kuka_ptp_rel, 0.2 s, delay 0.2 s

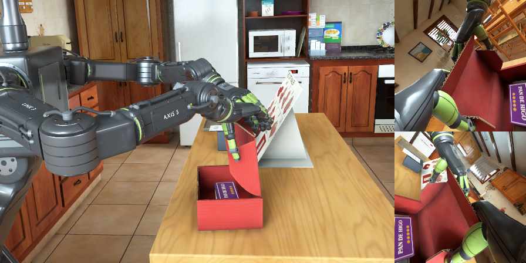R joints 78 47 -75 96 81 -35 -8, 595 -109 205, 35 23 -91, 54 75 39, 96, tips 16 -10 123, 21 98 126, 4 106 125, -13 107 122, -28 104 102. L joints 80 35 -78 94 65 -37 9, 598 20 206, 36 -22 -91, -53 75 -39, 96, tips 16 8 123, 21 -106 124, 4 -106 126, -12 -107 122, -28 -104 102. Torso joints 472. Base. Camera 478 -1135 518, 0 96 -27, 100 -1 -4

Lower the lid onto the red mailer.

R: GRIP(93.7)
R: SET_index({index_x 0.5, index_y 1.0, index_z -0.9})
L: SET_thumb({thumb_x -0.1, thumb_y 2.5, thumb_z -0.5})
